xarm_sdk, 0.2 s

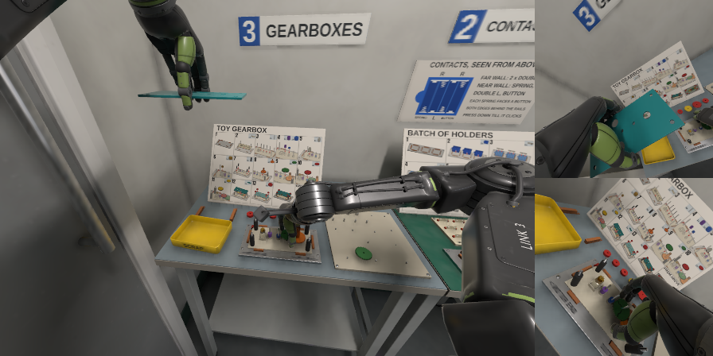R 443 -264 28, 2 -3 -100, 97 -25 3, 48, tips 15 15 124, 24 78 126, 6 78 125, -10 40 66, -21 39 60. L 525 -85 394, -1 0 -100, -90 43 1, 76, tips 15 -3 125, 21 -94 126, 4 -93 125, -12 -94 122, -28 -96 107. Base. Camera 104 -41 444, 79 -37 -50, -42 -91 0
right.set_servo_cartesian([442.7, -263.9, 28.1, 178.5, 1.1, 75.4])
right.set_gripper_position(424)
right.move_thumb(14.7, 15.4, 124.2)
right.move_index(23.8, 78.1, 125.6)
right.move_middle(6.0, 78.4, 125.0)
right.move_ring(-9.6, 40.5, 66.4)
right.move_little(-21.1, 39.4, 59.8)
left.set_servo_cartesian([524.5, -85.0, 394.4, 179.6, -0.2, -115.3])
left.set_gripper_position(670)
left.move_thumb(14.9, -2.9, 125.0)
left.move_index(21.1, -94.4, 125.8)
left.move_middle(4.1, -92.8, 125.4)
left.move_ring(-12.0, -93.6, 121.6)
left.move_little(-27.9, -95.7, 106.8)
base.move(0.0, 0.0, 0.0)

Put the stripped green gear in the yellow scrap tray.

right.set_servo_cartesian([442.8, -264.0, 28.3, 178.6, 1.2, 75.3])
right.set_gripper_position(387)
right.move_thumb(14.7, 20.4, 124.2)
right.move_index(23.8, 75.0, 125.6)
right.move_middle(6.0, 72.9, 125.0)
right.move_ring(-9.6, 40.2, 65.8)
right.move_little(-21.3, 39.4, 59.3)
left.set_servo_cartesian([524.7, -85.1, 394.3, 179.6, -0.2, -115.3])
left.set_gripper_position(540)
left.move_thumb(15.5, -16.3, 126.2)
left.move_index(20.8, -86.2, 126.9)
left.move_middle(4.0, -93.1, 125.4)
left.move_ring(-11.5, -91.5, 121.8)
left.move_little(-28.0, -95.6, 106.9)
base.move(0.1, 0.0, 0.0)
